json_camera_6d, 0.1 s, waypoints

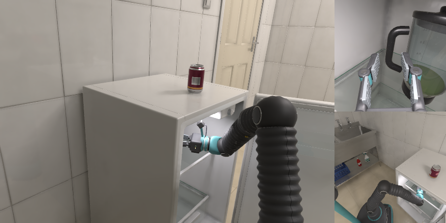R 19 118 1021, -97 -13 19, 23 -47 85, 39. Camera 1095, 6 -94 -33
{"arm": {"position": [0.019, 0.118, 1.021], "rotation": [0.020, -0.874, -0.486, 0.232, -0.469, 0.852], "gripper": 0.039}}

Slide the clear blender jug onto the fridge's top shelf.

{"arm": {"position": [0.109, 0.178, 1.005], "rotation": [0.021, -0.874, -0.486, 0.220, -0.470, 0.855], "gripper": 0.039}}
